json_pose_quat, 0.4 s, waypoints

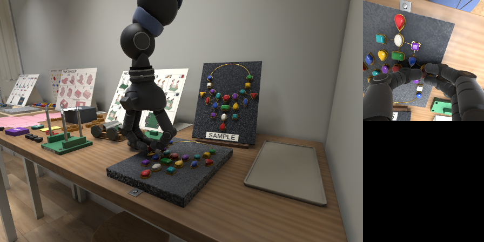R 69 -599 44, 6 -9 -99, 82 57 0, 3, tips 0 -14 159, 15 12 160, -15 12 161. Base. Camera -388 -424 228, 84 -50 -23, -51 -86 -1
{"arm": {"position": [0.069, -0.599, 0.044], "rotation": [0.047, 0.461, 0.886, -0.026], "gripper": 0.003, "thumb": [0.000, -0.014, 0.159], "index": [0.015, 0.012, 0.160], "middle": [-0.015, 0.012, 0.161]}, "base": [0.000, 0.000, 0.000]}

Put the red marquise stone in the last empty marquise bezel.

{"arm": {"position": [0.068, -0.599, 0.033], "rotation": [0.046, 0.453, 0.890, -0.026], "gripper": 0.000, "thumb": [0.000, -0.008, 0.156], "index": [0.015, 0.006, 0.157], "middle": [-0.015, 0.005, 0.157]}}
